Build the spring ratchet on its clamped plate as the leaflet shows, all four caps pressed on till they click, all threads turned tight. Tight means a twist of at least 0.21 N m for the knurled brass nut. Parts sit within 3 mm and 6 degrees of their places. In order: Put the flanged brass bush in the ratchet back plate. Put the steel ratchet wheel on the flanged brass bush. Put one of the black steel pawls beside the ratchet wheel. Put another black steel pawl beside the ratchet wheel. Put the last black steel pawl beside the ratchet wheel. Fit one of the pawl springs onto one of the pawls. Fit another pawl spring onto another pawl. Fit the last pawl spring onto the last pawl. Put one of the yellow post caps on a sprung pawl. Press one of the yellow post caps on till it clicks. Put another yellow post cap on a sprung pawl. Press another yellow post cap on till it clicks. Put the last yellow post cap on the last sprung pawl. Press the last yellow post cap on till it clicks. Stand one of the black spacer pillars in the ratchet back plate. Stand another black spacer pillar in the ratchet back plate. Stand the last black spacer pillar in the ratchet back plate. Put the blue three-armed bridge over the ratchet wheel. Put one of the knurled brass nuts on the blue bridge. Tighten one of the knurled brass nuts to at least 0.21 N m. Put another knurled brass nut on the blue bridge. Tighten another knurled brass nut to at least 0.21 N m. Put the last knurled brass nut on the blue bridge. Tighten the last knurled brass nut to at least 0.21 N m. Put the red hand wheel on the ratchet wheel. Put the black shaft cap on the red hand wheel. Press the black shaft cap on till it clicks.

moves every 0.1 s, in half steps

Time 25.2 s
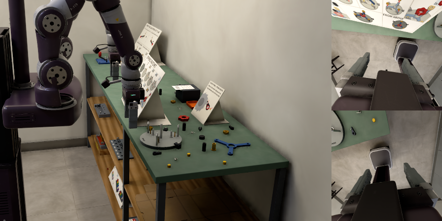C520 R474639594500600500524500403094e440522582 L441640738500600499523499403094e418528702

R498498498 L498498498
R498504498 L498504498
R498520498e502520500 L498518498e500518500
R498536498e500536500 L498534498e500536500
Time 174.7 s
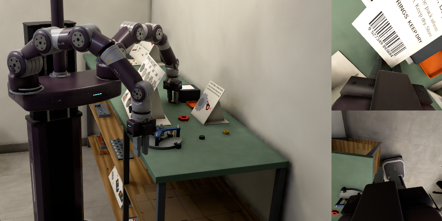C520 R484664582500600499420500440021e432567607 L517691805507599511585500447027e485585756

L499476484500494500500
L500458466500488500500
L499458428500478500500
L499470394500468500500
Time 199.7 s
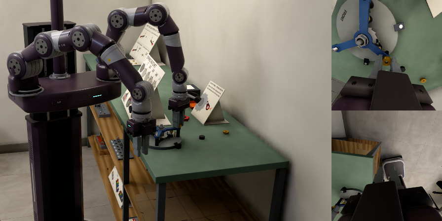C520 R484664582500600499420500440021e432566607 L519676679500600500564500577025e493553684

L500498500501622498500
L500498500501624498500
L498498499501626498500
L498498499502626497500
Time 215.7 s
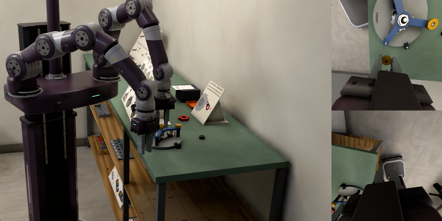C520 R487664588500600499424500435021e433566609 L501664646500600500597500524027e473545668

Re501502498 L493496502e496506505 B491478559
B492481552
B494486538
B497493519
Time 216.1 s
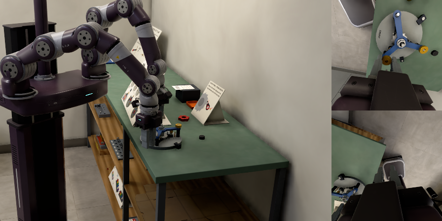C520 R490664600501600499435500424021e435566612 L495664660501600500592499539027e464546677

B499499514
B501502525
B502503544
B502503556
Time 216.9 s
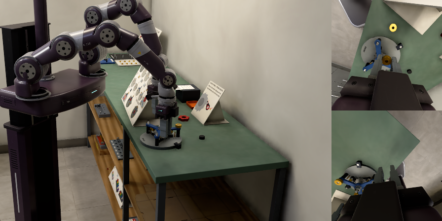C520 R506664628501600499455499411021e449566626 L497664687500600500581500559027e462546696

hold
hold
hold
hold
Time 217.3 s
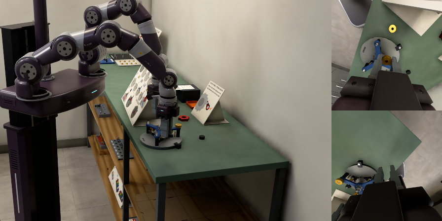C520 R507664628501600499455500411021e450566627 L497664687500600500581500559027e462546697

L498498501
hold
hold
R494496497
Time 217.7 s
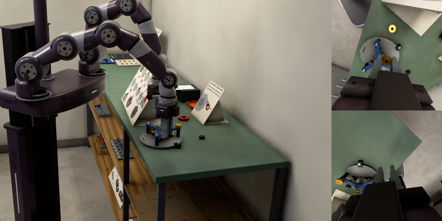C520 R507664628501600499455500411021e450566627 L497664687500600500581500559027e462546697

R472482481500506500500
R449468464500510500500
R425452445502516499500
R411444434501518502500 L494498494
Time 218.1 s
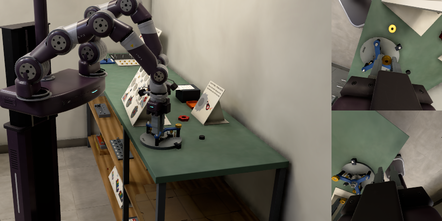C520 R496657620501600500448501415021e444556623 L497664687500600500581500559027e462546697

R403440429501520502500 L496500471500502500500
R407442432501520502500 L496502441500504500500
R422452442499516503500 L496506412500504500500
R441462457499512503500 L495508392500506500500
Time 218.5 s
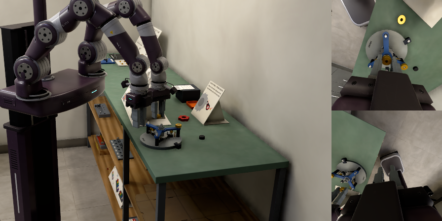C520 R480647609501600500438501421021e430542616 L497665677500600501582499558027e463548691

R465478476499508503500 L495510387498506501500
L496510394497506499500
L496514420497504499500
L495516448
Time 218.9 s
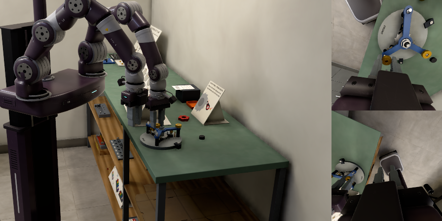C520 R476645605500600500436500423021e427539615 L496668655500600501584499554027e463553679

L497516477
L498514492
hold
hold
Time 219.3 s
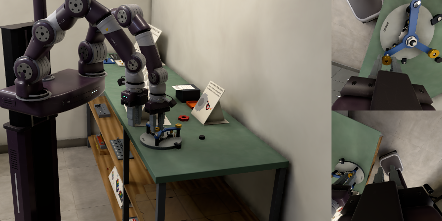C520 R476645605500600500436500423021e427539615 L496671653500600500584500554027e464555676

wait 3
L499498503
hold
L499498503
hold
hold
L499504503
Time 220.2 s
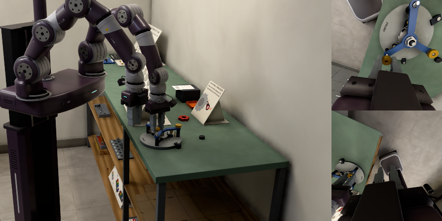C520 R476645605500600500436500423021e427539615 L496671653500600500584500554027e464555677

L501508502501502502500
L501512502
L500512500
L496514502
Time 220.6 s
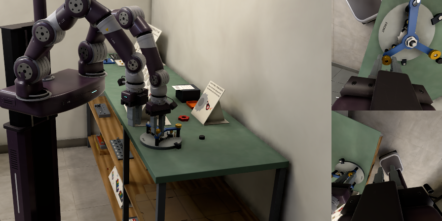C520 R476645605500600500436500423021e427539615 L497673653499600501584500554027e466557676

L496512502
L498506501
hold
hold
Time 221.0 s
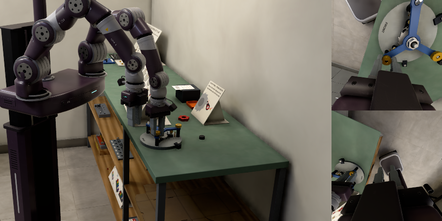C520 R476645605500600500436500423021e427539615 L497675654499600501584500554027e466558676

L498502501497524499490
L498502501497554499500
L498502501499586498500
L498502501500608500500
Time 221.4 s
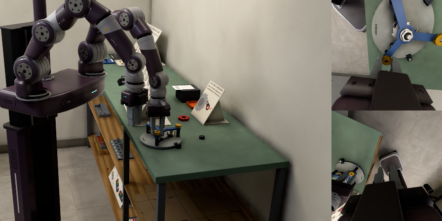C520 R476645605500600500436500423021e427539615 L497675654500600500599500512027e466558676

L498502501502620499500
L498502501501622497500
L498502501499622498500
L498502501500622500500
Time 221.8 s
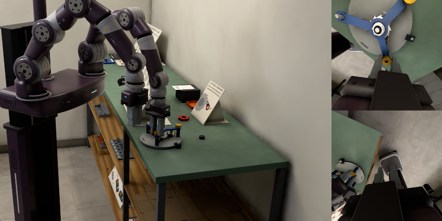C520 R476645605500600500436500423021e427539615 L497675654500600499574500433027e466558676

L498502501502624499500
L498502501501624497500
L498502501501624497500
L498502501502622499500
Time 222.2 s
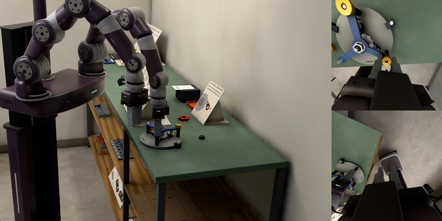C520 R476645605500600500436500423021e427539615 L497675653500600500496500400027e466558676

L498502501502622499500
L498502501500624500500
L498502501500624500500
L498502501502622499500
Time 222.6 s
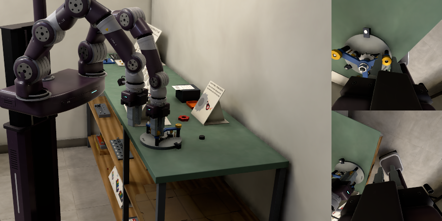C520 R476645605500600500436500423021e427539615 L497675653499600499421499439027e467558676

L498502501501622497500
L498502501501622497500
L498502501501624497500
L498502501502624499500
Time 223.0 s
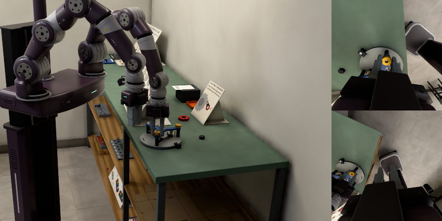C520 R476645605500600500436500423021e427539615 L497675653500600499402500521027e467558676

L498502501502624499500
L498502501501622497500
L498502501499622498500
L498500501499624498500
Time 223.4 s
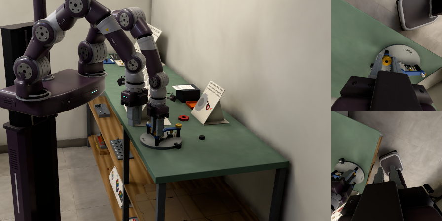C520 R476645605500600500436500423021e427539615 L497675653500600499453500588027e467558676

L498500501501624497500
L498500501501618497500
L498500501500598500500
L498500501500568500510
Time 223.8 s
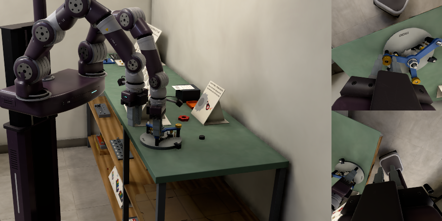C520 R476645605500600500436500423021e427539615 L497675654500600500527500596026e467558676

L498500501500516500509
L498500501500464500500
L498498501498418501500
L498498501498390501500
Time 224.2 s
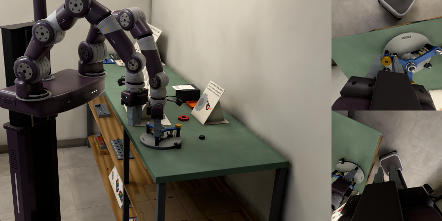C520 R476645605500600500436500423021e427539615 L497676654500600499506501600035e467558676

L498498501500378500500
L498498501501376502500
L498498501499376503500
L498500501498374501500
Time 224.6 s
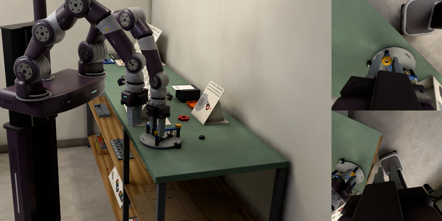C520 R476645605500600500436500423021e427539615 L497676654499600499419500559035e467558676

L498500501500374500500
L498498501500376500500
L498498501500376500500
L497498499498376501500
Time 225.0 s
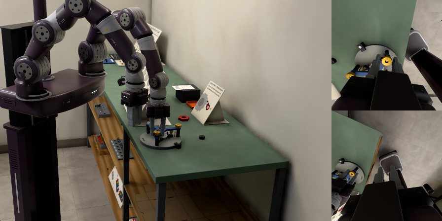C520 R476645605500600500436500423021e427539615 L497676654500600500401500485035e467558675

L497498499499376503500
Re502500499 L498498501499376503500e497506504
L498498501498376501500
L498498501500376500500
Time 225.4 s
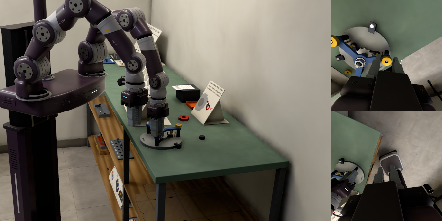C520 R476645605500600500436500423021e427539615 L497676654500600499459499409035e466559676

L498498501500376500500
L498498501498376501500
L498498501498376501500
L498498501498376501500
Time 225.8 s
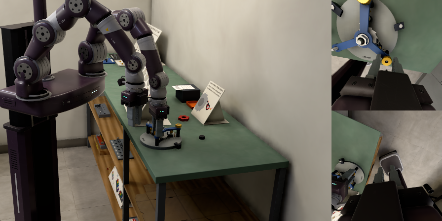C520 R476645605500600500436500423021e427539615 L497676654500600500545500411035e466559676

L498500501500376500500
L498498501500376500500
L498498501498376501500
L498498501498376501500
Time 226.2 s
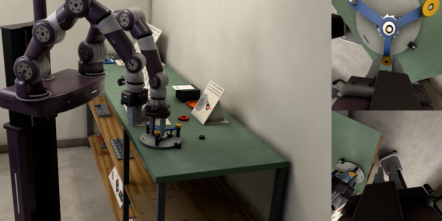C520 R476645605500600500436500423021e427539615 L497676654500600500598500479035e466559676

L498498501498376501500
L497498499498380501485
L498498501500400500500
L498498501500426500500
